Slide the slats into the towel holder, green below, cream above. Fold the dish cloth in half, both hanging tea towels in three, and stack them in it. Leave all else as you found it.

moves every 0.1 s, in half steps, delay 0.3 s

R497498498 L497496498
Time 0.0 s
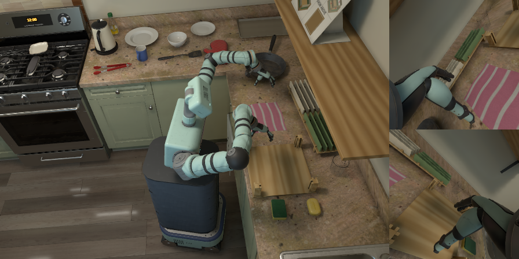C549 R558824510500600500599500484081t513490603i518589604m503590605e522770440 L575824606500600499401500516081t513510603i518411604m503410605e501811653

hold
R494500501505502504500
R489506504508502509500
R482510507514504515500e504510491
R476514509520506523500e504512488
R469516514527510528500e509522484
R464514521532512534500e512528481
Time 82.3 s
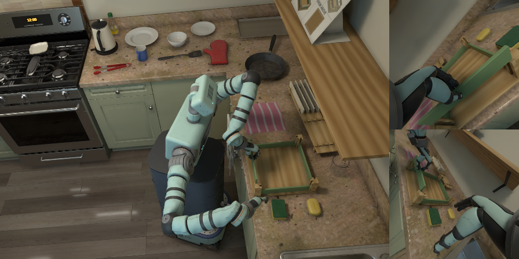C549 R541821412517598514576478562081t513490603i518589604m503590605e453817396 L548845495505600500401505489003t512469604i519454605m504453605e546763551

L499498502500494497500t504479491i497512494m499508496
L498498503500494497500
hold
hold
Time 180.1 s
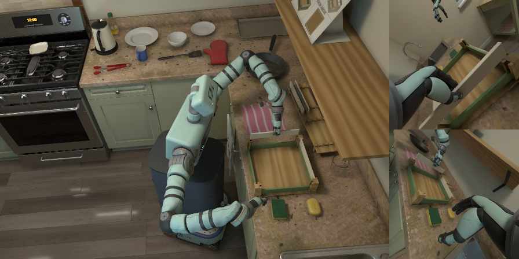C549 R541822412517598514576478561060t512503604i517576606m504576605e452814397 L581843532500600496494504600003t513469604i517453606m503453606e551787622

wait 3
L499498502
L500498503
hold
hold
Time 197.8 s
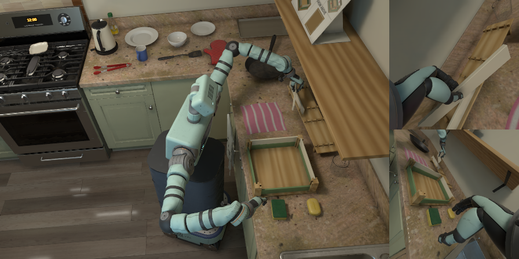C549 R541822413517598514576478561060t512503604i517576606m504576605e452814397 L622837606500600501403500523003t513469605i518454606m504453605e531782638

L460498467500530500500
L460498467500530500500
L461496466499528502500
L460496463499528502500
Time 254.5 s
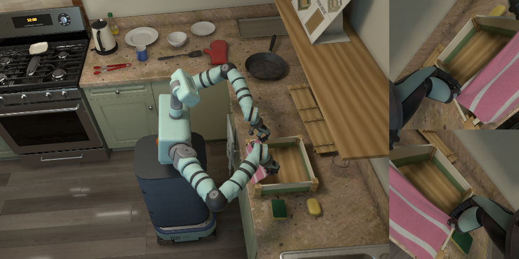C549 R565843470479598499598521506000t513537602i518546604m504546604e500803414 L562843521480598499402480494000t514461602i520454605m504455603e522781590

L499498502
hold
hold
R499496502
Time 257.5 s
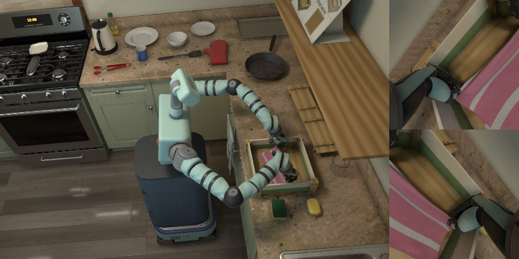C549 R591864473479598499598521505000t513537602i518546604m504546604e517818425 L588864523479598499402479495000t514461602i520453605m504455603e529803583

R520508503 L520508503
R515504504 L515506504
R509502502 L508504503
R503500502 L502500504
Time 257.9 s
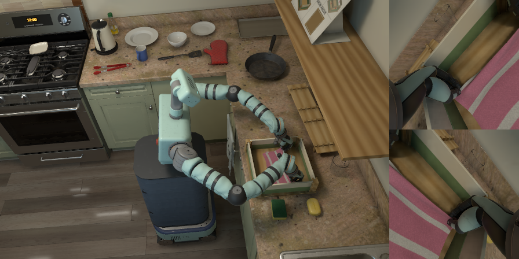C549 R598869473479598499598521505000t513537602i518546604m504546604e521822430 L595868523479598499402479495000t514461602i520453605m504455603e529810578

R499496502
hold
hold
hold
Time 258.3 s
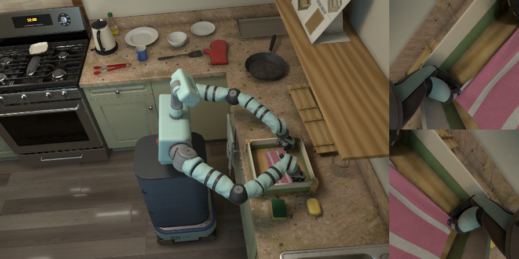C549 R600870473480598499598520505000t513537602i518546604m504546604e523823432 L597870524480598499402480495000t514461602i520453605m504455603e528813575

hold
R498496503
L493496502
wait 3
Rt502514494i499489495m500497498 Lt501487494i497511495m500503499
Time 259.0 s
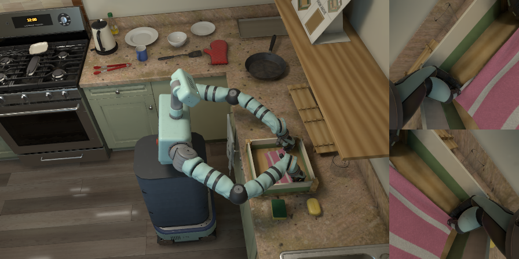C549 R600870473480598499598520505000t513537602i518546604m504546604e523823432 L597870524480598499402480495000t514461602i520453605m504455603e528813575

Rt501502499i499498498m500503500 Lt500499499i498502498m500496500
Rt500488502i500508500m499510501 Lt499513502i499492500m500489501
Rt500482503i500511501m499512502 Lt500519503i499489501m500487502
Rt500482502i500512501 Lt500519503i499488501m500490502
Rt500491501i500506501 Lt500510501i499494500
Lt500503500
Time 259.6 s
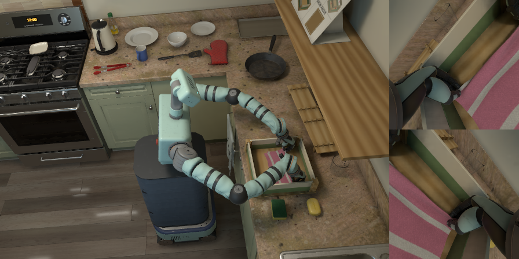C549 R600870473480598499598520505001t513536602i518548604m504550604e523823432 L597870524480598499402480495000t513463602i519452604m504451604e528813575

hold
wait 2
R498490503 L498490503
R498484503 L498484503
R498478503500498500500 L496478502
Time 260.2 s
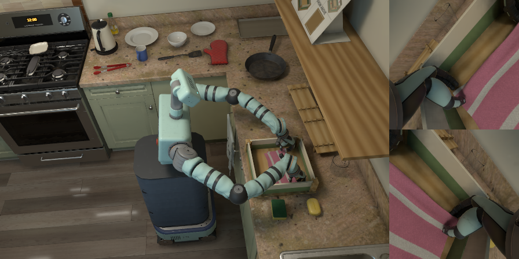C549 R600870473480598499598520505027t513520604i518559605m503559606e523823432 L597870524480598499402480495027t513480604i518441605m504441606e528813575

R497474500 L496474502500498500500
R497468500 L495468504
R496462502 L495462504498500499500
R492456501500500497500 L490456503500500497500
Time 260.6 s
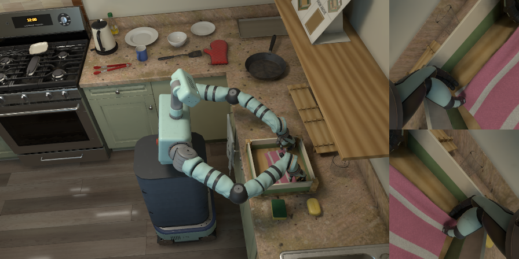C549 R600867473480598499598520506027t513520605i518559605m503559606e523822432 L597867523480598499402480495027t513480604i518441605m504441606e528812575

R486450502 L485450504500500497500
R482444501501500496500 L479444502499500494500
R477444500500500493500 L476442502500498493500e495458516
R476444499500500493500 L476446502499498494500e493458512
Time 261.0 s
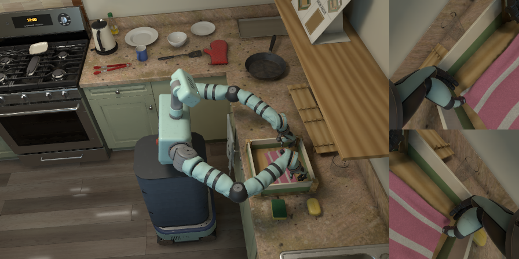C549 R600860473481598499598519506027t513520605i518559605m503559606e523818431 L597860523481598499402481494027t513480604i518441605m504441606e528808576

R477450500501500496500 L476450502501500496500
R482458501501500496500 L479456502501502496500
R484462501501500496500 L483462502501500496500
R486468502500500497500 L486470502500500497500
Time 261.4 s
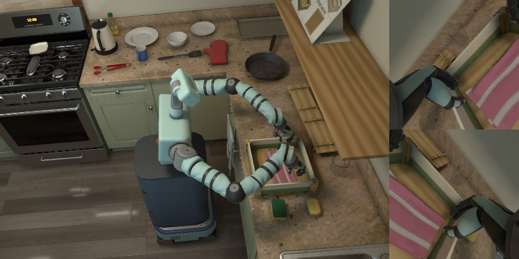C549 R596848473486599499599514506027t513520605i518559605m503559606e519813428 L593848523486599499401486493027t513480604i518441605m504441606e527798581

R487472500500500497500 L489474502500500497500
R490478503 L489480502
R493484502 L490484503
R494490501 L493490502
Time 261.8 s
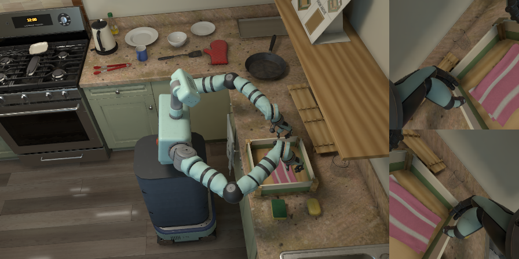C549 R593840472489599499599511506027t513520605i518559605m503559606e517809426 L590840523489599499401489494027t513480604i518441605m504441606e526792583

hold
hold
R493498510t500498500i500502500m500502500 L492498511t500503500i500497500m500497499
R485498516500500497500t500492500i500508500m500508500 L486498522500500497500t500509500i500492500m500492499
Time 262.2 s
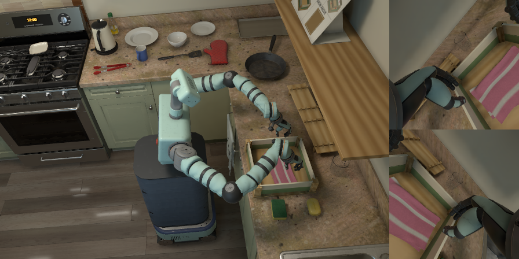C549 R591837472489599500599511506027t513520605i518559605m503559606e516808425 L588837523490599499401490494027t513480604i518441605m504441606e525790584

R479500524t500491500i500509500m500509500 L480500533i500491500m500492499
R474500528500500497500 L473500542500500497500m500494500
R468502536 L466502552t500503500
R463504542500500497500 L461504561501500498500
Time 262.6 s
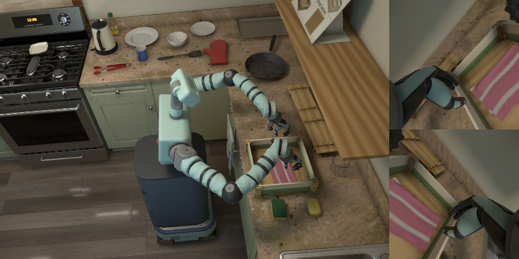C549 R590838474490600499599510506032t513517605i518562606m503561606e516808425 L587838525490600499401490494033t513483604i518438605m504438605e525789587

R457504550501498496500 L454506571500500497500
R452504557 L450506580500498497500
R450506560500500497500 L446506585502498497500
R450506560501500496500 L446506585502500497500
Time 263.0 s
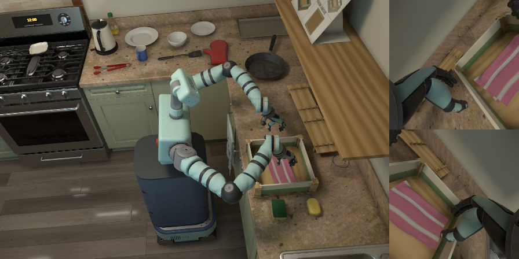C549 R584839481493600499600507506045t513511605i518568605m503568606e515807425 L580839536493600499400493494045t513489604i518432605m504432605e524785601

R449506557501500496500 L447506583501500498500
R451506555 L449506581501500498500
R456506552500498497500 L453506575501500498500
R461504546501498496500 L459506567501498498500
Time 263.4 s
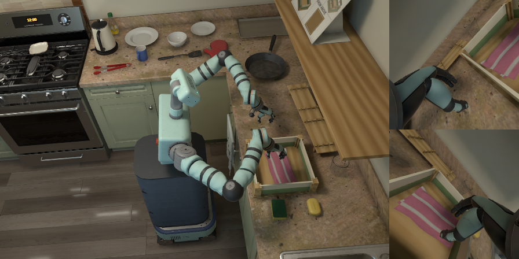C549 R574841494496600499600504507045t513511605i518568605m503568606e517806427 L569841554497600499400497493045t513489604i518432605m504432605e517781620

R467502538 L466506555501498498500
R473502530 L472502544
R479502522500500500500 L479500532503500500500
R484500515 L484500521
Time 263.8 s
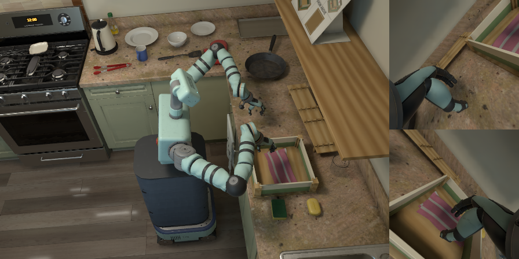C549 R564843505500600499600500507045t513511605i518568605m503568606e521804431 L560843570499600499400499493045t513489604i518432605m504432605e508781637

R492498507501500498500 L490500510
L496498502500500500500
L498496499
hold
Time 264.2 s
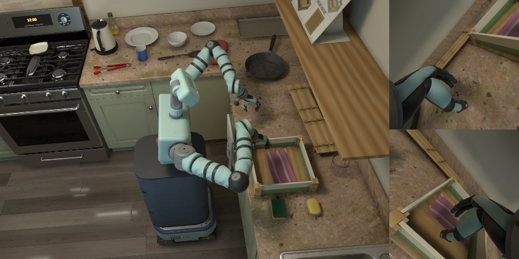C549 R560844511500600499600500507045t513511605i518568605m503568606e523803435 L555844578500600500400500493045t513489604i518432605m504432605e502782644

hold
hold
L498498499
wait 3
B499502500
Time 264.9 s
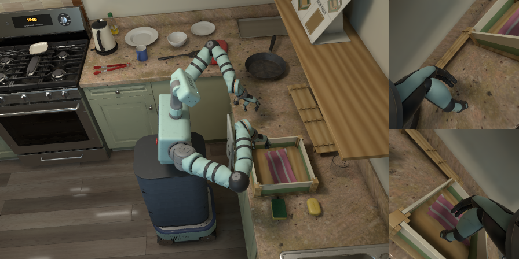C549 R560844511500600500600500507045t513511605i518568605m503568606e523803435 L555844578500600500400500493045t513489604i518432605m504432605e502783644

B496508500
B493517500
B489526499
B486535499
B483542499
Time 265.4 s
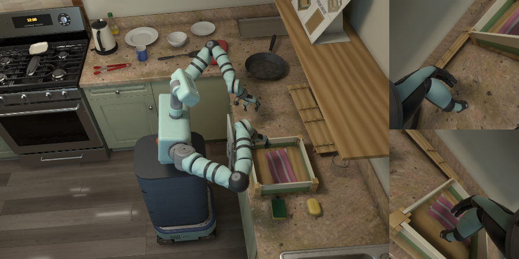C549 R559844511500600500600500507045t513511605i518568605m503568606e522803436 L554844578500600500400500493045t513489604i518432605m504432605e501783645

B480548499
B477554499
B476557499
B475560499
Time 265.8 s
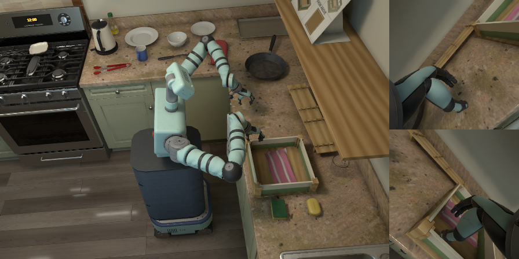C549 R553844523500600500600500507045t513511605i518568605m503568606e515803451 L548844590500600500400500493045t513489604i518432605m504432605e494783660

L499498502 B474562499
B474562498
B475560499
B476558499
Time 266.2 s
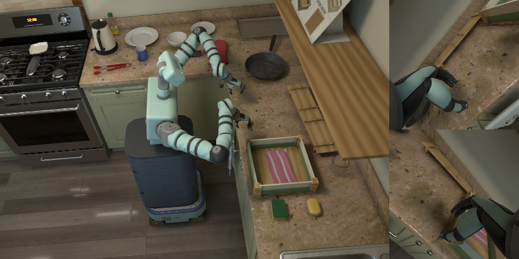C549 R541844547501600500600499507045t513511605i518568605m503568606e503803474 L536844614500600500400500494045t513489604i518432605m504432605e483782683

B477553499
B480548499
B483542499
B486534499
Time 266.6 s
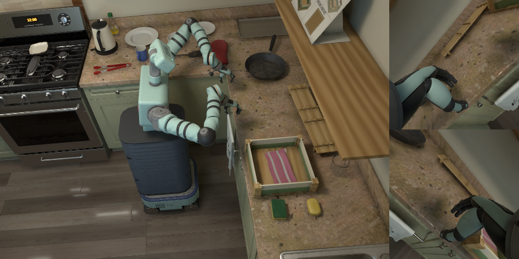C549 R528844573501600500600499506045t513511605i518568605m503568606e489803500 L524844640500600500400500494045t513489604i518432605m504432605e470783709

B489526499
B492517500
B496508500
hold
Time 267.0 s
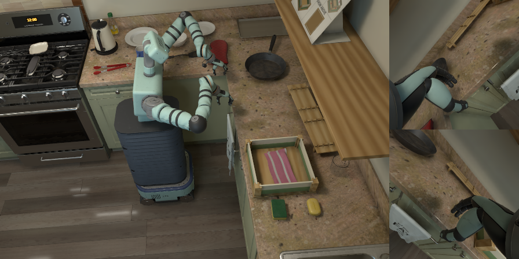C549 R517844595501600499600499506045t513511605i518568605m503568606e480804518 L513844662500600499400500494045t513489604i518432605m504432605e462783727

hold
hold
hold
hold
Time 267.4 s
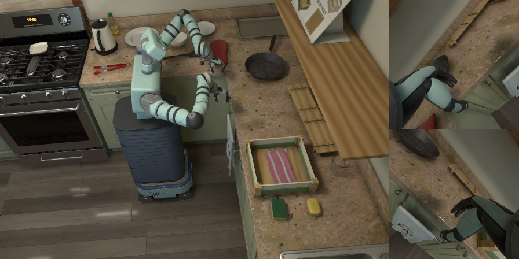C549 R515844599501600500600499506045t513511605i518568605m503568606e477804523 L511844666500600500400500494045t513489604i518432605m504432605e460783732

hold
hold
hold
Re503508502
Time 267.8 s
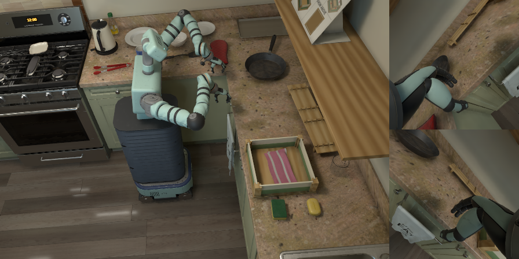C549 R515844598500600500600500506045t513511605i518568605m503568606e478803523 L511844665500600500400500494045t513489604i518432605m504432605e459783732

Re510538503
Re517564508
R497498500e517572510
Re516574515
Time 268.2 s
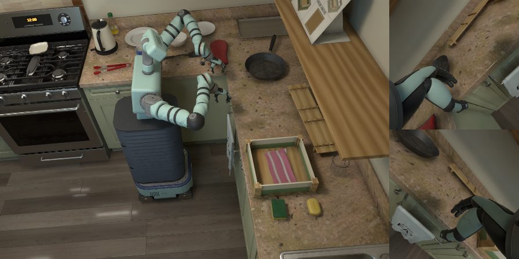C549 R515844598500600500600500506045t513511605i518568605m503568606e478804523 L511844665500600500400500494045t513489604i518432605m504432605e459783732

Re516574519
R497496490498502499500e506548509 L496496502500498500500
R494494481498504499500 L496492505501496498500
R490490467500508497500 L497490508500494497500
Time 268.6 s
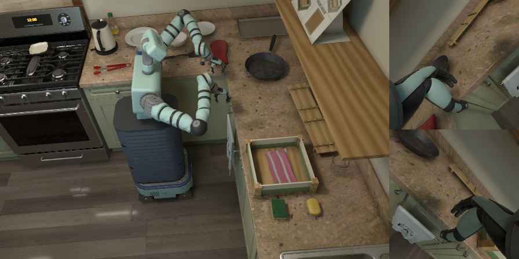C549 R515844598500600500600500506045t513511605i518568605m503568606e481818525 L511844665500600500400500494045t513489604i518432605m504432605e459783732

R488486453501512496500 L494490511500494497500
R487482440501514496500 L493488512501490496500
R487480430498516496500e457486450 L495486516501488496500
R485480416498520496500e445484446 L496484519501486496500
